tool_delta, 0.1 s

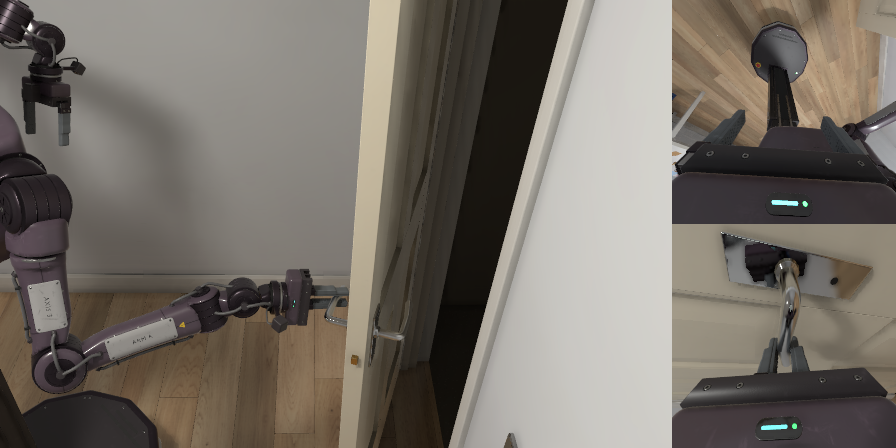R 47 986 949, 97 14 18, -9 96 -26, 16. L -620 790 1241, -10 93 -34, 83 -12 -55, 110. Camera 1996, 2 64 77, 100 -4 0

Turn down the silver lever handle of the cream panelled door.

R480496467506506516484 L500500500
